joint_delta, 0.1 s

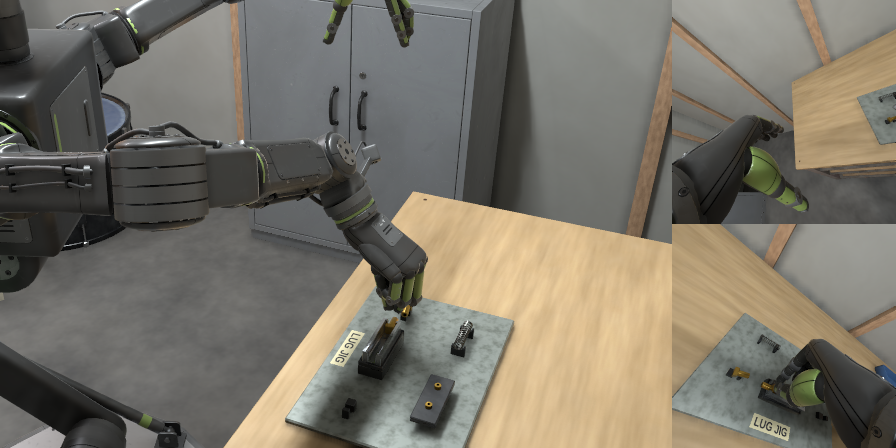R joints 108 30 -117 97 -113 73 -81, 563 -158 76, -2 1 -100, 90 -44 -2, 0, tips 15 40 124, 16 52 126, 7 44 74, -10 40 66, -21 39 60. L joints 112 37 -71 92 -102 100 -128, 517 168 344, 0 0 -100, -100 0 0, 96, tips 15 12 123, 21 -106 124, 4 -106 125, -13 -107 122, -28 -104 102. Torso joints 305. Camera 507 -1070 737, -2 86 -51, 100 3 1

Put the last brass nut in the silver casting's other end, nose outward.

R500500500499500500499500t501508497i501491497m500500498r500500498l500500498
